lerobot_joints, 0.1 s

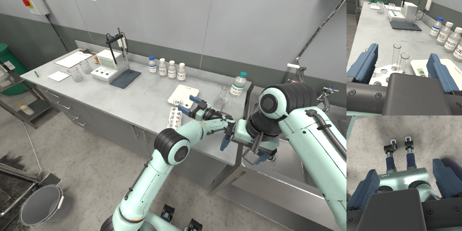R joints -38 6 2 79 -21 100 36, 282 -83 257, 0 0 -100, 0 -100 0, 94. L joints -30 48 -5 70 -100 104 117, 507 182 170, 29 95 -5, 96 -29 0, 86. Torso joints 278. Camera 26 32 656, 59 27 -76, 42 -91 0
{"right_j1.pos": -38.1, "right_j2.pos": 6.5, "right_j3.pos": 1.7, "right_j4.pos": 79.1, "right_j5.pos": -21.4, "right_j6.pos": 100.0, "right_j7.pos": 35.7, "right_grip.pos": 100, "left_j1.pos": -29.8, "left_j2.pos": 48.1, "left_j3.pos": -5.0, "left_j4.pos": 70.2, "left_j5.pos": -99.8, "left_j6.pos": 103.9, "left_j7.pos": 117.5, "left_grip.pos": 92, "t1.pos": 277.7}

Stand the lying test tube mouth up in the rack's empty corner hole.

{"right_j1.pos": -38.1, "right_j2.pos": 6.5, "right_j3.pos": 1.7, "right_j4.pos": 79.1, "right_j5.pos": -21.4, "right_j6.pos": 100.0, "right_j7.pos": 35.7, "right_grip.pos": 100, "left_j1.pos": -33.4, "left_j2.pos": 46.7, "left_j3.pos": -6.4, "left_j4.pos": 69.5, "left_j5.pos": -98.4, "left_j6.pos": 105.3, "left_j7.pos": 114.6, "left_grip.pos": 96, "t1.pos": 277.7}
